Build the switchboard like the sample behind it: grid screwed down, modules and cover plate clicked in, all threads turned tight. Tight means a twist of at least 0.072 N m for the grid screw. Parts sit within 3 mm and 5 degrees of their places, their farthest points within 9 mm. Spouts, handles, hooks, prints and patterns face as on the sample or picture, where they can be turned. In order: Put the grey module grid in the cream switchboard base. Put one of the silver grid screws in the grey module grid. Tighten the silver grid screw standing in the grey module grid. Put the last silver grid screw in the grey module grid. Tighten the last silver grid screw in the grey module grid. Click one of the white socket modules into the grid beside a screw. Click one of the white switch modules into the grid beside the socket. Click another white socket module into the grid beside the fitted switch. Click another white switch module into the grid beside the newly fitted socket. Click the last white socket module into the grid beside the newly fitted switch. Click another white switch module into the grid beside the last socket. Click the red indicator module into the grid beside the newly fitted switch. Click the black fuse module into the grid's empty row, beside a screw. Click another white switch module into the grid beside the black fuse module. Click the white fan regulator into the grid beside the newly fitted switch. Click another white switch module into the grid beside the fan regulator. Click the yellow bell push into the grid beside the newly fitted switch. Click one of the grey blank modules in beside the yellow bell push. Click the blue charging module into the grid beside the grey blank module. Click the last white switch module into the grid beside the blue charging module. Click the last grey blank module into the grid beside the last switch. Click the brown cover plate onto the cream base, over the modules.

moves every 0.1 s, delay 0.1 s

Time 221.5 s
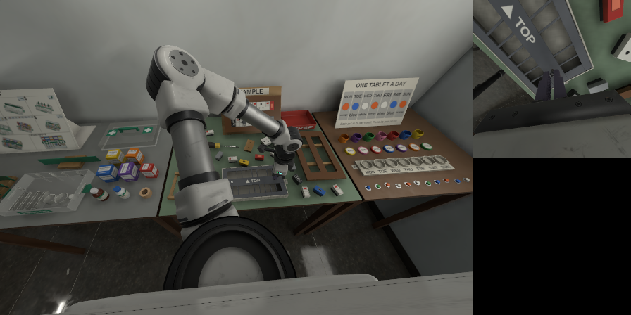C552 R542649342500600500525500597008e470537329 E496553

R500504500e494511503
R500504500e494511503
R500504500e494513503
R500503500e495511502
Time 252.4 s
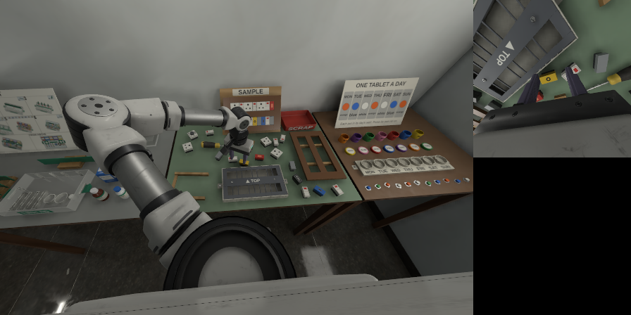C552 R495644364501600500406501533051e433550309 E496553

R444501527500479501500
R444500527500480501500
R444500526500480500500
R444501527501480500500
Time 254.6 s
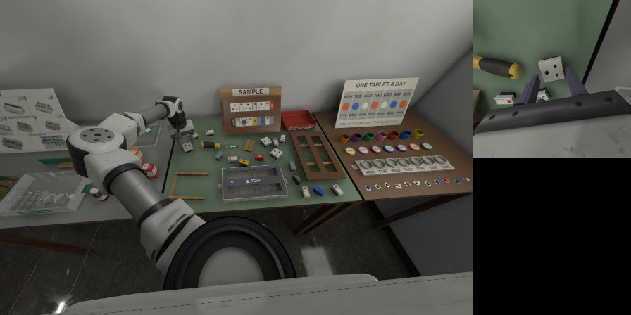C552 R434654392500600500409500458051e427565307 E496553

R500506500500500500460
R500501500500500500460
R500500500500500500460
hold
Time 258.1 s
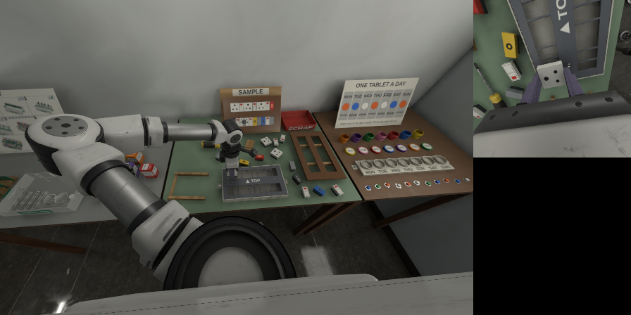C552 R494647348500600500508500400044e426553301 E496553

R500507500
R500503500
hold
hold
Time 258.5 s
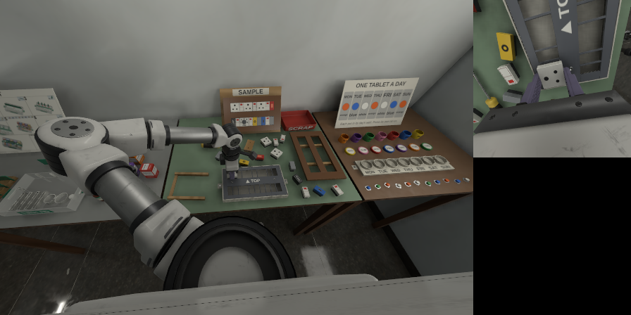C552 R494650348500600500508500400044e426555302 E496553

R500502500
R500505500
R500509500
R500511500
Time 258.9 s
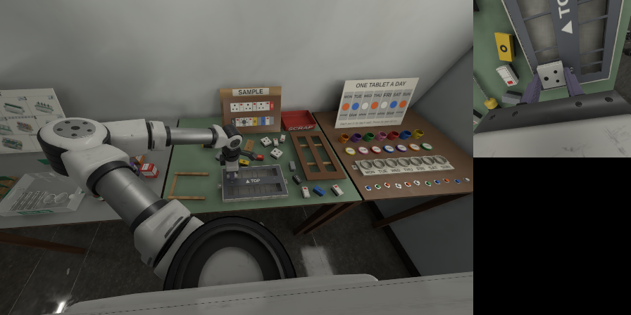C552 R494652348499600500508500400044e426556302 E496553

R501510500
R501512500
hold
hold
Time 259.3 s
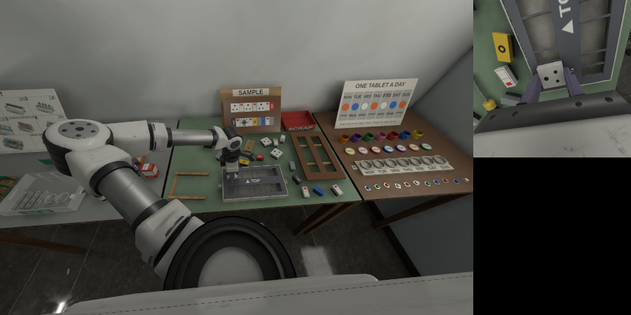C552 R494653349500600500508500400044e426557303 E496553

R501506500
R501501500
R501499500
R501498500
hold
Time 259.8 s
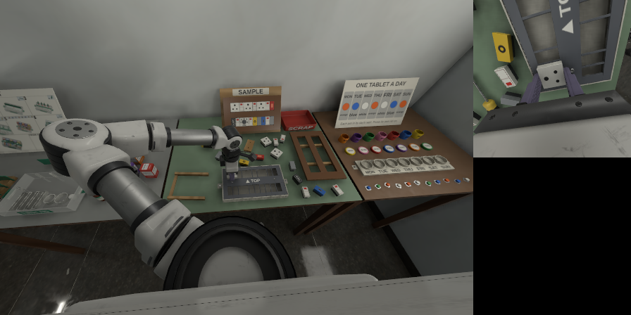C552 R494653348500600500508500400044e426556302 E496553

hold
R500500500
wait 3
R500500500500500500510
R500500500500500500508
hold
hold
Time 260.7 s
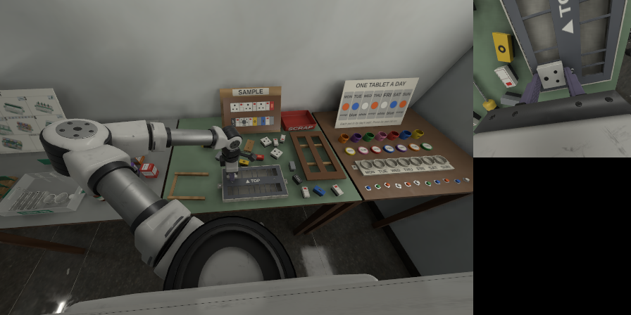C552 R494653348500600500508500400053e426556302 E496553

R500497500
R501490500
R501482500499499500500
R500476501499498500500
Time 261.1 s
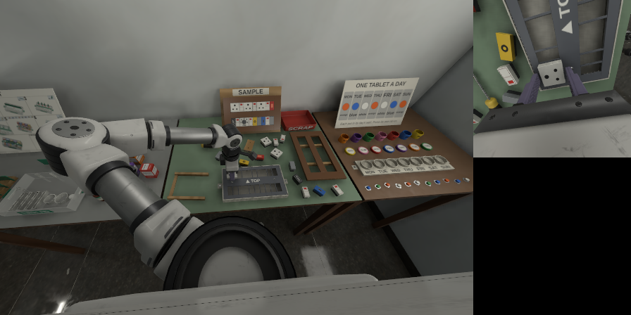C552 R494649348500600500509500400052e426554301 E496553

R500477504500492500500
R500488510500481500500
R500498517500468500500
R501502523500457500500
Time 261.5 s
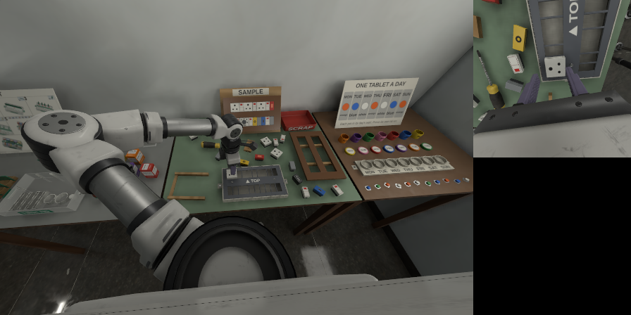C552 R494643351500600500529500404052e427550301 E496553

R501502526501451500500
R500503527501449501500
R500503527500448501500
R501503527500449500500
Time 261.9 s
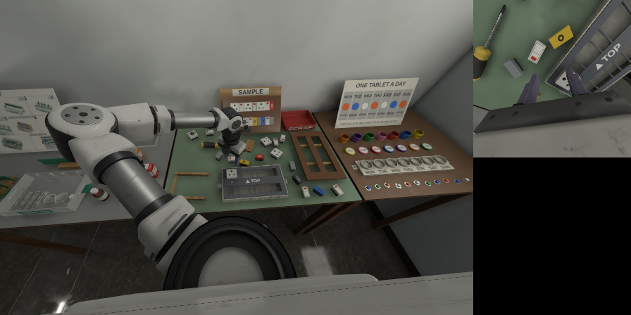C552 R494644362500600500585500447052e431551306 E496553

R501504524501454500500
R501508519501464501500
R500510512501476501500
R500509506500488500500
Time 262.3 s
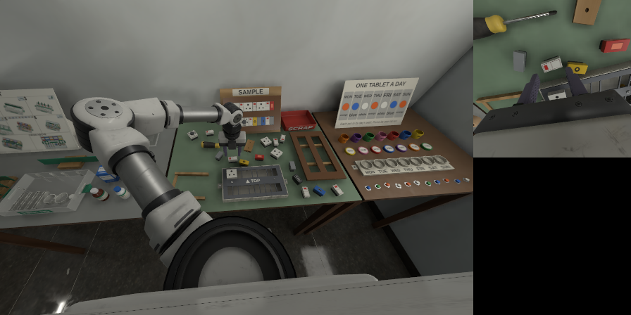C552 R495646371500600500600500506052e435552312 E496553

R500505502
hold
R500501500
hold
hold
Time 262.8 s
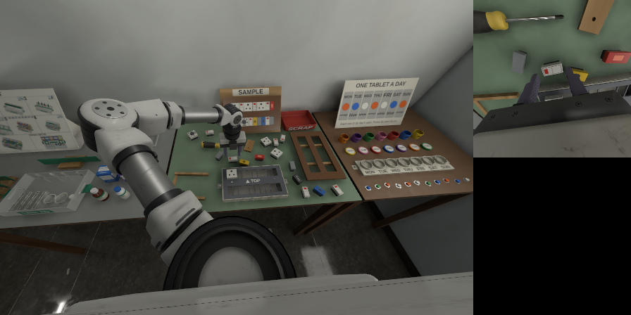C552 R495648372500600500599500512052e436553314 E496553

hold
R500500499501500500496
R500501499
R500505499
R500510499
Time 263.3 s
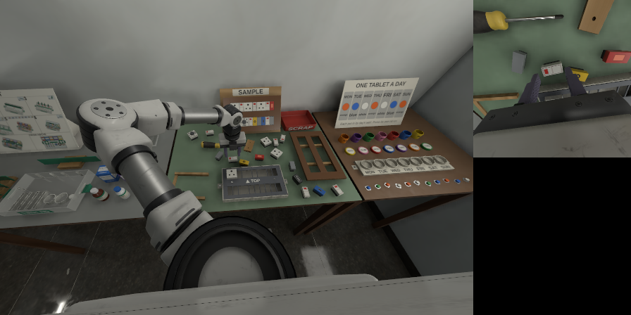C552 R495649372500600501599500512048e436553314 E496553

R500516500
R500519500500501500500
R501514500
R500506500500500500460
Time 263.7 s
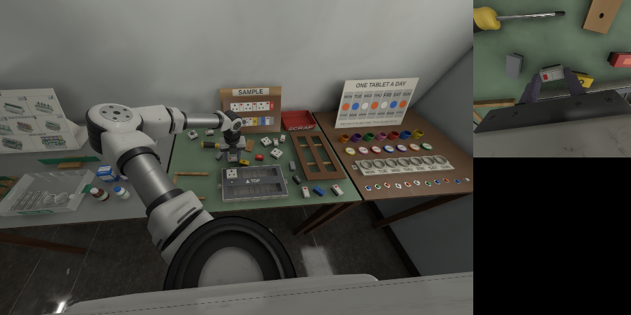C552 R495656372500600500599500511048e437557315 E496553

R500501500500500500460
R500500500500500500460
hold
hold
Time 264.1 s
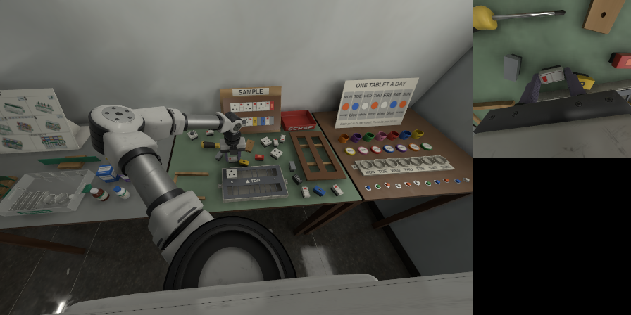C552 R495656372500600500599500512046e437558315 E496553

R500500500500500500490
R500499500500500500490
R500494500500500500490
R500486500
R500473499500501500500
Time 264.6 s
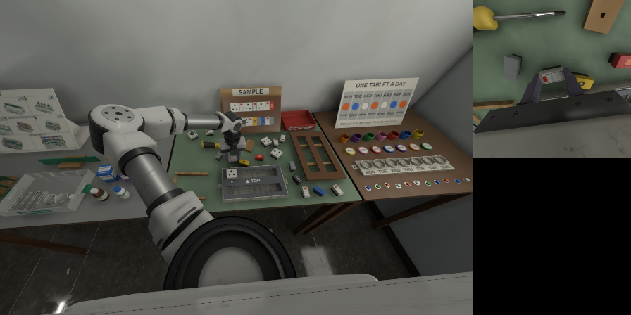C552 R495655372500600500599500512044e437557315 E496553

R501464497500505500500
R502469492500516500500
R505481486499528500500
R507492480499539500500
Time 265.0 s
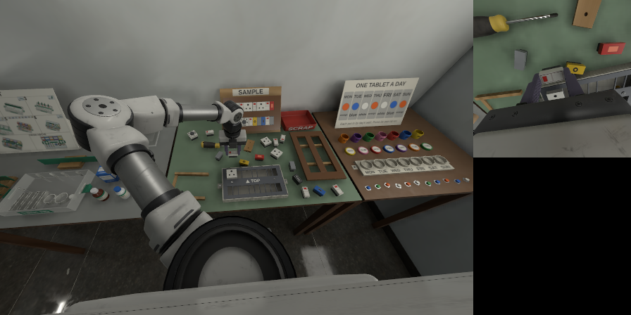C552 R495643370500600501600500501044e435550311 E496553

R508498476499547500500
R509500474500551500500
R509500474500552499500
R508501474499551499500
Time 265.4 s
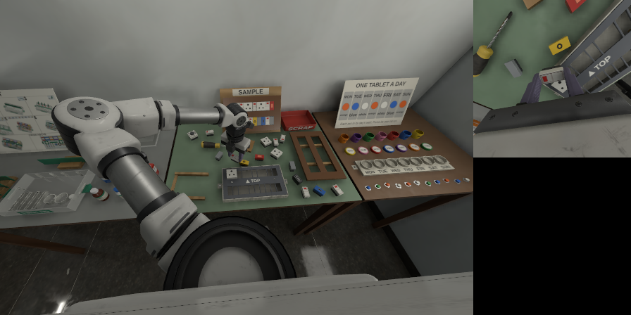C552 R499640359500600501573501432044e432549307 E496553

R508501476499548500500
R507505481499539500500
R505509486499528500500
R502509492500515500500
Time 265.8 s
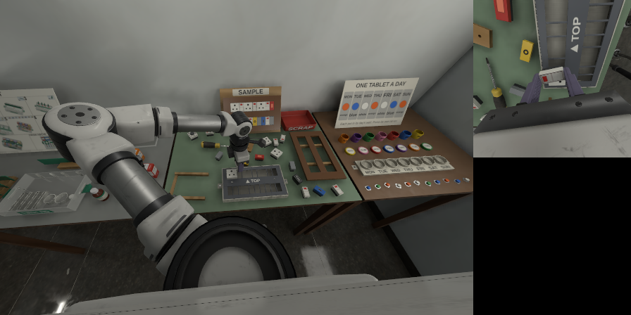C552 R502641351500600500522500402044e430551306 E496553

R501506498500505500500
R500503500
R500501500
hold
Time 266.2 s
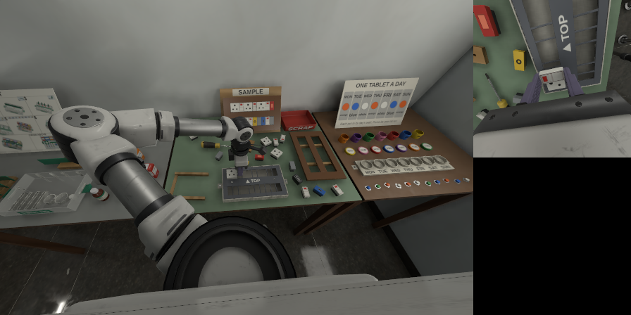C552 R503644349500600500509500400044e430552307 E496553

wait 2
R500502500
R500506500
R501511500
R500513500
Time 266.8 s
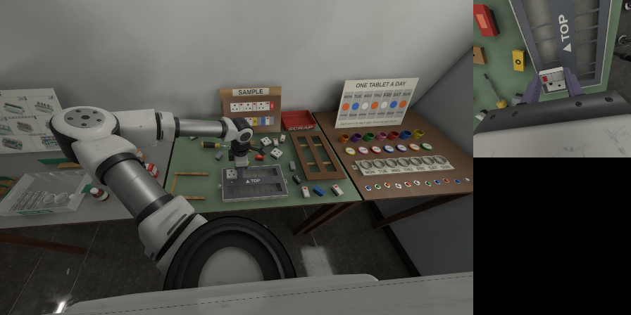C552 R503645349500600500509500400044e430553307 E496553

R500511500
R500507500
hold
R500501500
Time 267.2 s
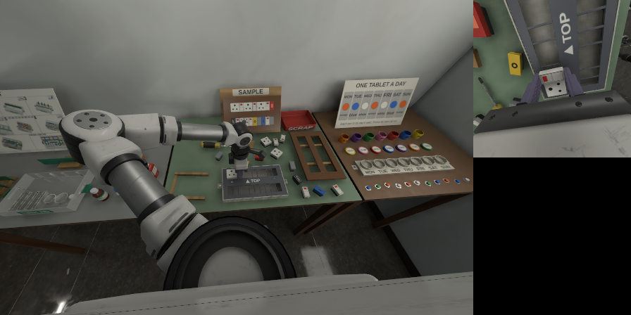C552 R503650349500600500509500400044e431556308 E496553

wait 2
R500503500
R500506500
R500510500
R500513500
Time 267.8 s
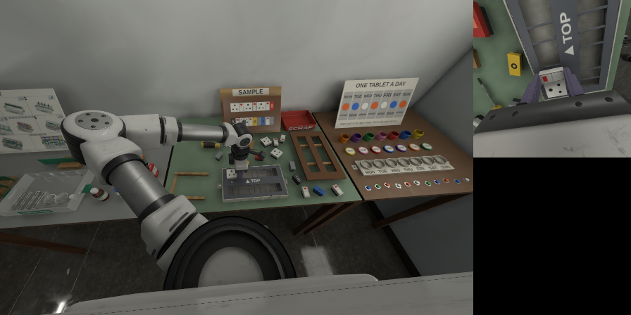C552 R503651349500600500509500400044e431557309 E496553

R500513500
R500514500
R500512500500500500500
R500511500
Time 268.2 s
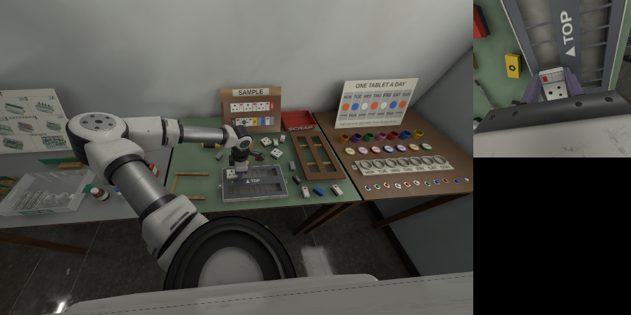C552 R503653349500600500509500400044e431558310 E496553

R500506500
R500501500
R500499500
R500498500
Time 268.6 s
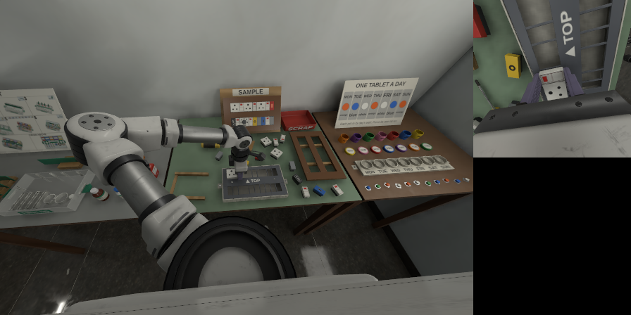C552 R503653349500600500509500400044e431557309 E496553

hold
hold
R500500500
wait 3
R500500500500500500510
R500500500500500500508
hold
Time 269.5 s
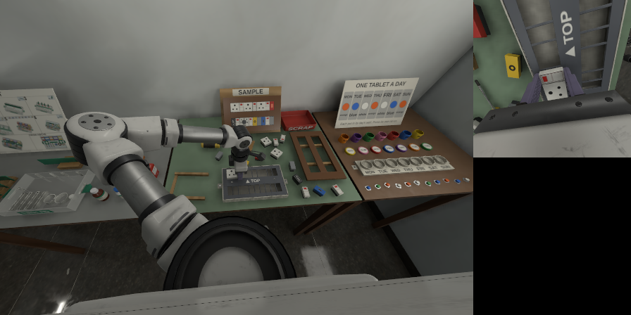C552 R503653349500600500509500400046e431557309 E496553

hold
R500497500
R500490500
R501483500
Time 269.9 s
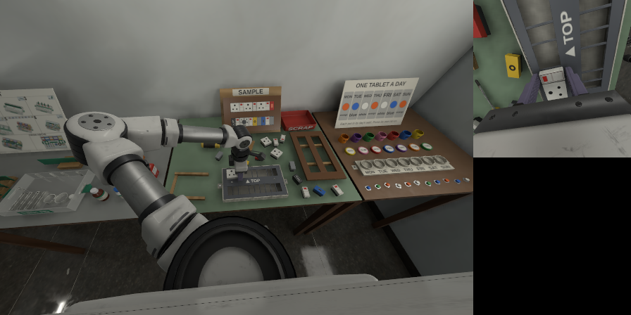C552 R503652349500600500509500400052e431556308 E496553

R502476501500499500500
R508477505500496500500
R519487514500491500500
R532497523500486500500
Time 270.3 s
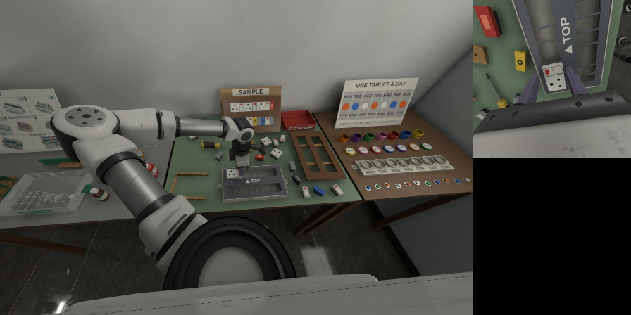C552 R504643350500600500512500401052e431552308 E496553

R544502530500481500500
R552503534500477500500
R554503537500476500500
R554503537501476500500
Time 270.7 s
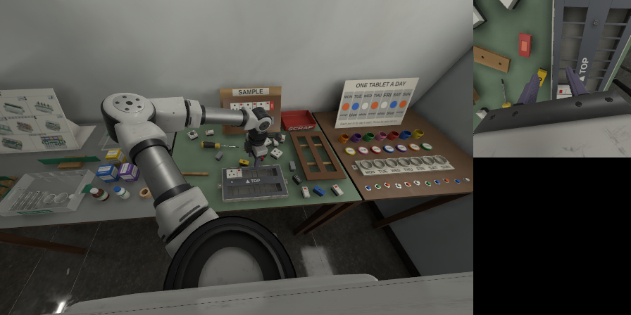C552 R522643362500600500538500407052e446555322 E496553

R553503536501477500500
R547504533501479500500
R536508525501483500500
R523510516501489500500
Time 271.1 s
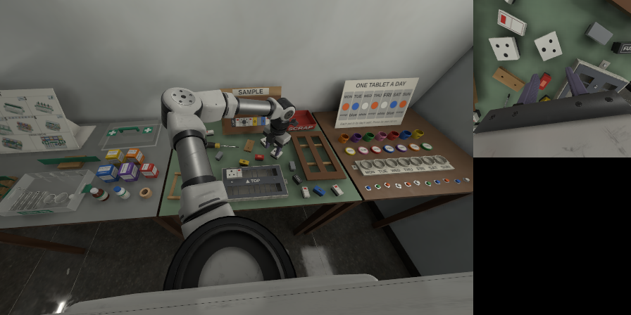C552 R544644377500600499566499425052e468560336 E496553

R511509508501495500500
R503506503
hold
hold
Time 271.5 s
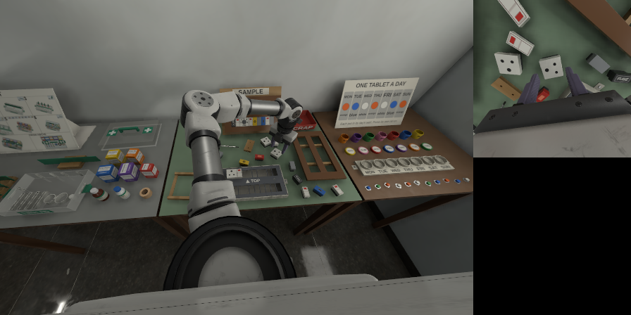C552 R550648381500600500574500433052e475563338 E496553

hold
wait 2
R500505500
R500511500
R501517500
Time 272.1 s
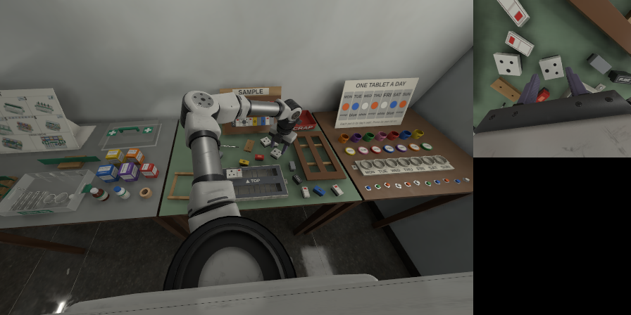C552 R550650381500600500574500432052e475563339 E496553

R501519501
R500514501
R500506500500500500460
R500501499500501500460
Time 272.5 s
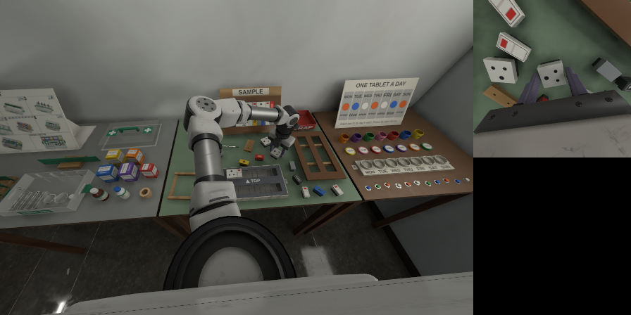C552 R550656381500600500574500433052e476567339 E496553

R500500500500501500460
R500500500500500500500
R500500500500499500460
R500500500500500500490
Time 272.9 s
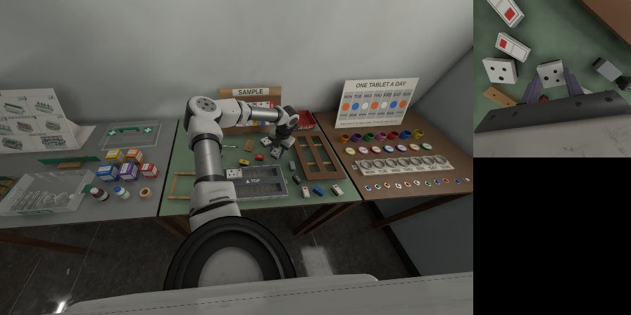C552 R551656381500600500574500432044e476567339 E496553

R500499500500500500490
R500495500500500500490
R500488500
R499476499
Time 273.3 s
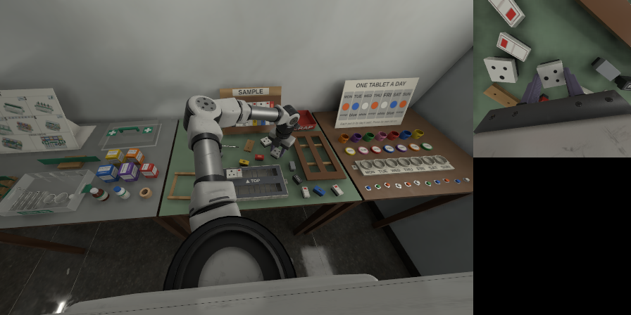C552 R551655381500600500574500432044e476567339 E496553

R497467497500502500500
R489468491500506500500
R479477483499511500500
R467488474499518500500
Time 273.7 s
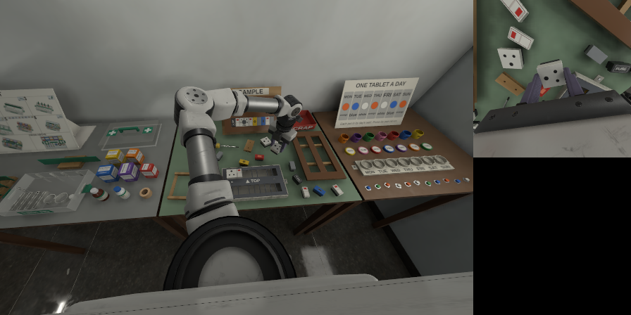C552 R547642379500600501569500428044e472560337 E496553

R458497467499523500500
R454500463499525500500
R453500461499525500500
R454501462499525500500
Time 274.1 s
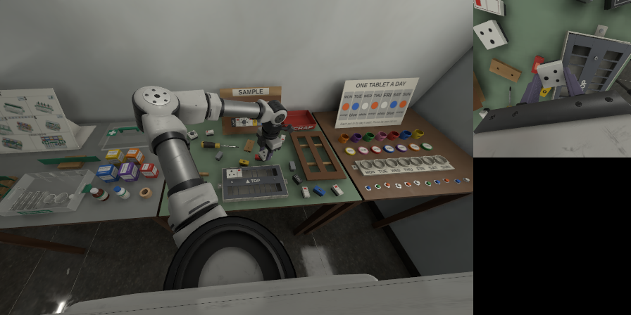C552 R530640364500600500541500409044e454555328 E496553

R458502465499523500500
R467505473499518500500
R478509482499512500500
R489509491500506500500
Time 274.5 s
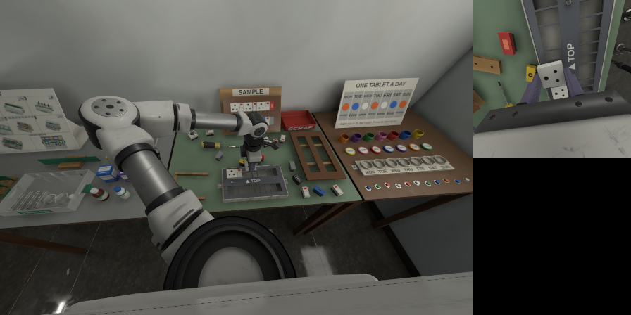C552 R513642351500600500512500401044e438552315 E496553

R496506497
R499503500
hold
hold
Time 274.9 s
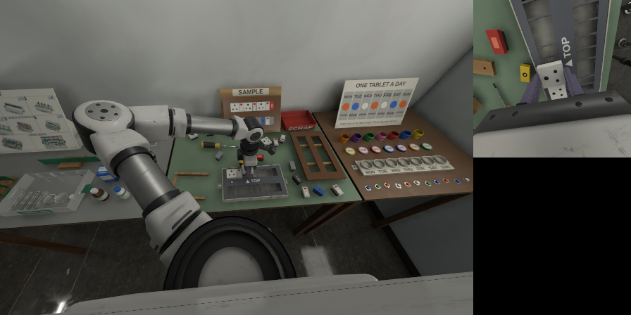C552 R511644349500600500509500400044e435553313 E496553

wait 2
R500502500
R500506500500501500500
R500512500
R500516500
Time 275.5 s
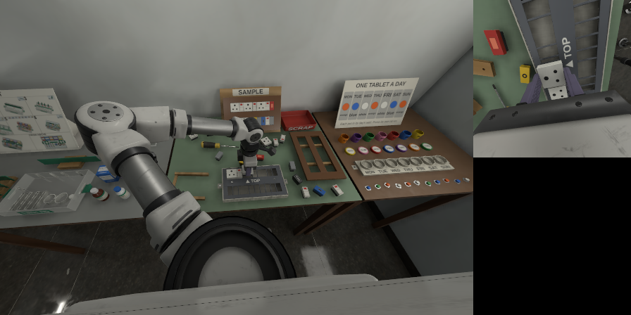C552 R511646350500600500508500400044e435554313 E496553

R500516500
R500515500
R500514500
R500513500
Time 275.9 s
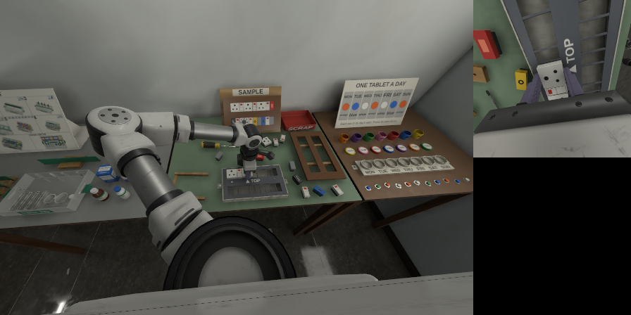C552 R512653350500600501508501400044e436558315 E496553

R500513500499500500500
R500512500
R500507500
R500502500
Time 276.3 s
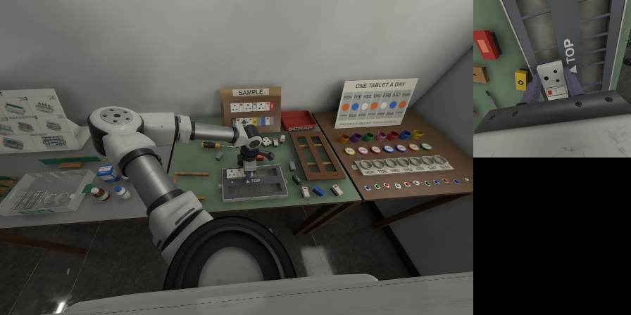C552 R512653350500600501508501400044e436559316 E496553

R500500500
R500498500
hold
hold
R500500500500500500500
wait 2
